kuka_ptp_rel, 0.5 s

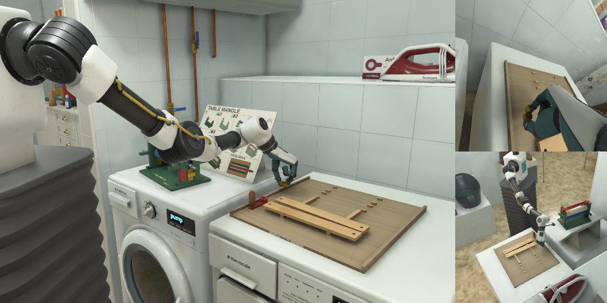R joints 37 26 47 -11 -65 60, 534 -577 907, 0 -1 -100, 35 -94 1, 4, tips 15 33 124, 16 61 125, 7 44 69, -10 40 61, -21 40 55. Torso joints 443. Base. Camera -559 -630 1306, 94 22 -26, 22 -98 -2

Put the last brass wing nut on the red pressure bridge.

PTP_REL {A1 2.42, A2 3.37, A3 15.54, A4 3.79, A5 -16.71, A6 -6.08}
GRIP(0.0)
SET_middle({middle_x 0.1, middle_y 0.2, middle_z -5.1})
SET_ring({ring_x 0.1, ring_y 1.0, ring_z -3.6})
SET_little({little_x -1.0, little_y 1.2, little_z -4.0})
